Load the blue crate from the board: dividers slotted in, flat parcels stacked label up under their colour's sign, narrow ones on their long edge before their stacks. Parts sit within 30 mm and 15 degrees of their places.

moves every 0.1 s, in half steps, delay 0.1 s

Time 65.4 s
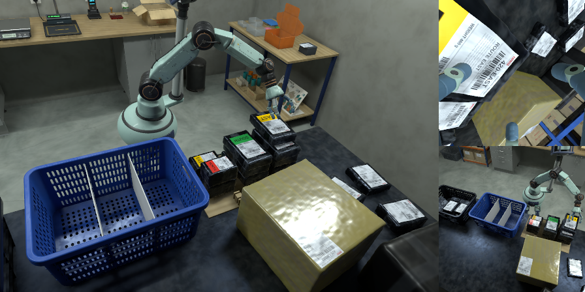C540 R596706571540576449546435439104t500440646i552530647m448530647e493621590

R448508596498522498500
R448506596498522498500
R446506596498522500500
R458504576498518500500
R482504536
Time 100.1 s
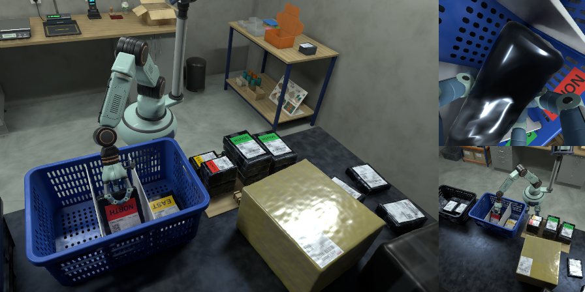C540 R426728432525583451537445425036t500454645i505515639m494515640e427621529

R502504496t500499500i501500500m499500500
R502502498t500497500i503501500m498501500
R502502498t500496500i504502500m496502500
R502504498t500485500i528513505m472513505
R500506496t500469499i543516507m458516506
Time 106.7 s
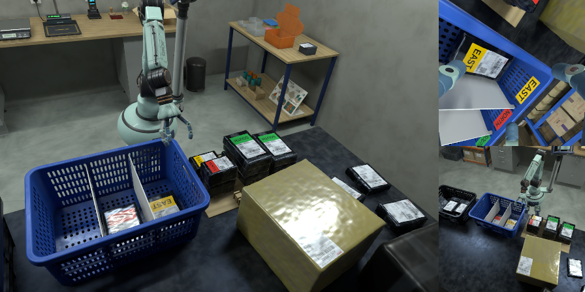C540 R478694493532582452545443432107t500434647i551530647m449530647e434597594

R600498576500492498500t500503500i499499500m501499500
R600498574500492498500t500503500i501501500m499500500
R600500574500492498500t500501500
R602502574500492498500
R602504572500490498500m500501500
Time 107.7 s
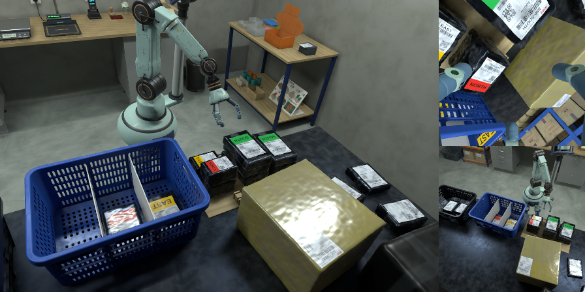C540 R529696533539581456554441439104t500440647i552530647m448530647e435597585

R600520570500492498500
R600522570500492498500
R600522568500492498500
R600520568500492498500
R598520570500492498500
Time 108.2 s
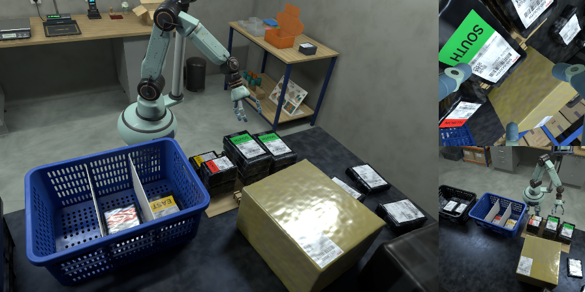C540 R556701553542580458557441443104t500440647i552530647m448530647e457601582

R600520570500492498500
R598524568498492498500
R594538566498490498500
R590554560500490498500
R574578546500488496500
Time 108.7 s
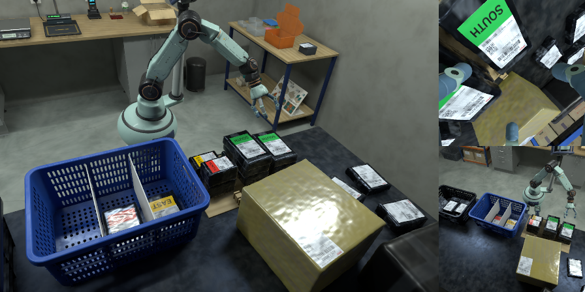C540 R584710575546580461561440449104t500440647i552530647m448530647e484614589

R554592532498488496500
R528564516
hold
hold
hold
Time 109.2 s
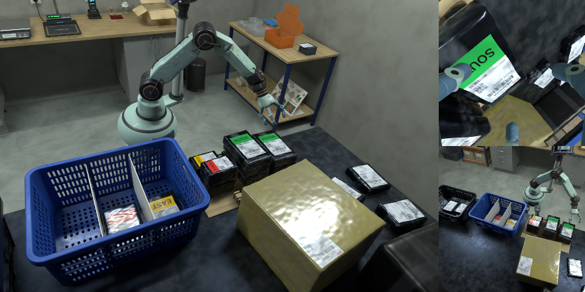C540 R594725581549579463563438453104t500440647i552530647m448530647e494622591

hold
hold
R524506452
R548512402
R556518380500502500500
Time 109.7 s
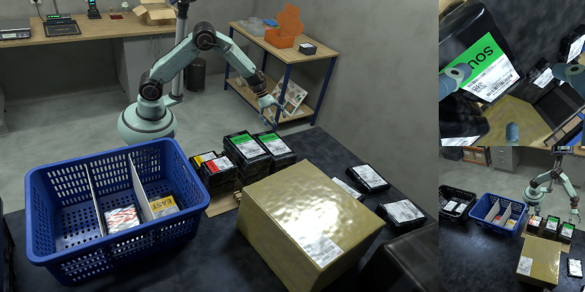C540 R596725577550578463563438453104t500440647i552530647m448530647e495623590

R556516384500502500500
R556514386
R556514386
R556514384500502500500
R554518386
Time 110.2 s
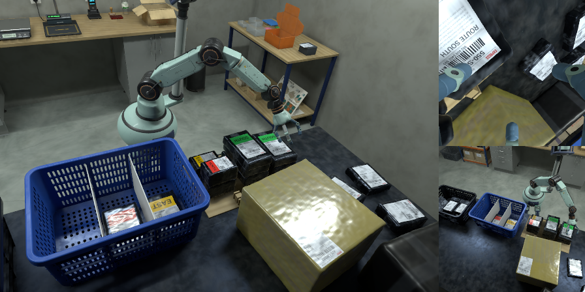C540 R612729546549579463563439452104t500440647i552530647m448530647e505637576

R548530400498502498500
R538542422
R520550458
R504550490
R492530520
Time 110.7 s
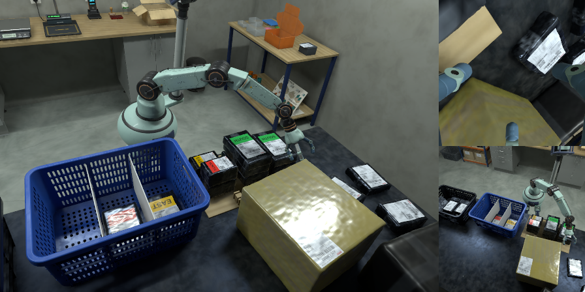C540 R623739523548579462562439451104t500440647i552530647m448530647e513656566

R482512540
R478500550
R476500550
R476500550
R478496544t500498500
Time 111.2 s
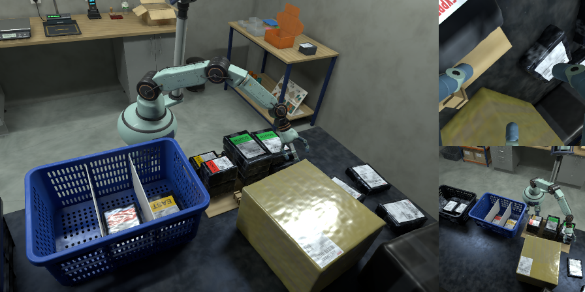C540 R618742532549578462562438452103t500441647i552530647m448530647e512651570

R488468528
R494442514
R482444532500508500500
R464466562500514500500
R452484586498518498500
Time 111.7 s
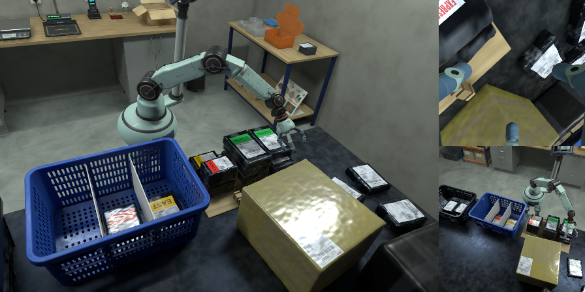C540 R613733541548578461561438450104t500440647i552530647m448530647e508641575

R448500594498522498500
R446506598498522498500
R448506596498522500500
R446506598498522500500
R446508596498522498500
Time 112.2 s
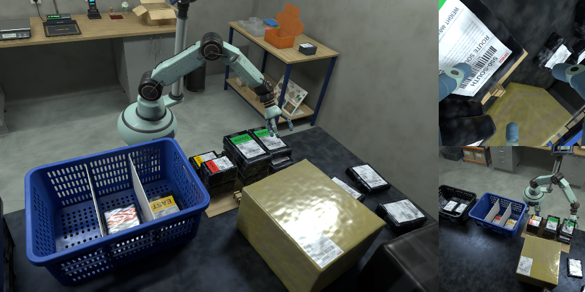C540 R599732566541577451549436441104t500440647i552530647m448530647e503632589

R446506596498522498500
R446506598498522498500
R446506598498522500500
R450506590498522500500
R470504556498514500500
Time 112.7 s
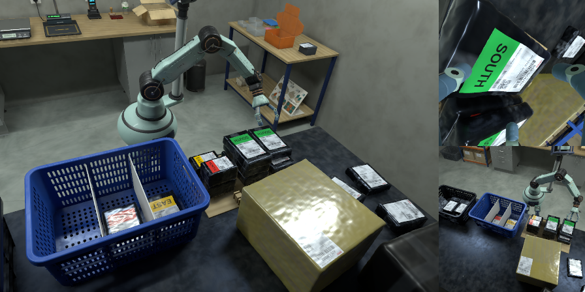C540 R583734592532575442535434434104t500440647i552530647m448530647e501630604

hold
Rt500501500
hold
hold
hold
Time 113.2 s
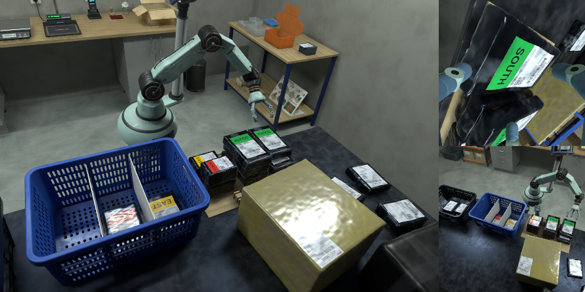C540 R579734599528574439531433433104t500440647i552530647m448530647e500631609

R498528508484500492500
R496554516468500486500
R496566522462500484500
R498564520462498482500
R500560510464498482500
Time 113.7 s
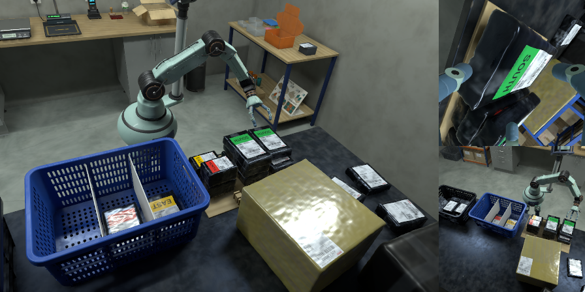C540 R578745602534556424523417449104t500440647i552530647m448530647e508647620

R506552496468500484500
R512534476476500490500
R518514456488498494500
R520502450496498498500
R518500456
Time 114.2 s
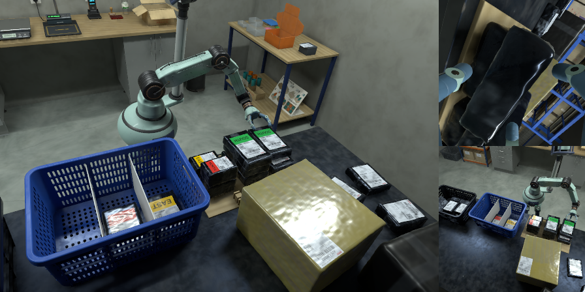C540 R581753597539535415514406468104t500440647i552530647m448530647e513660623

R512500476
R504500492
hold
hold
Rt500506500i495497500m505497500
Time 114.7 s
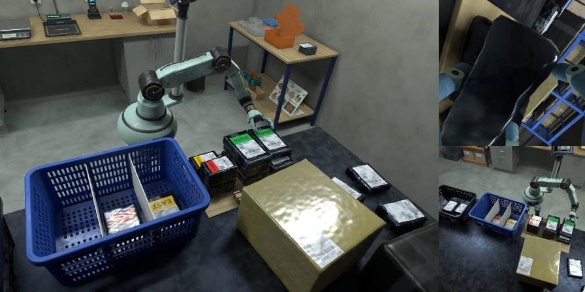C540 R583753591540534415514406469104t500440647i552530647m448530647e515660619

Rt500512500i490494500m510494500
Ri490494500m510494500
Rt500507500i490494500m510494500
Rt500492500i490494500m510494500
Ri490494500m510494500
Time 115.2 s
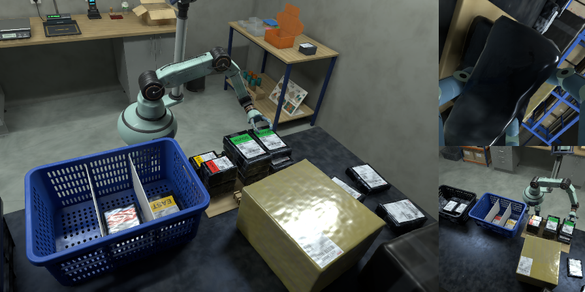C540 R583753591540534415514406469080t500450647i541524647m460524647e515660619

Ri490494500m510494500
Ri490494500m511493500
Ri490493500m510493500
Rt500518498i484489494m516489494
Rt500534494i470480484m531480483
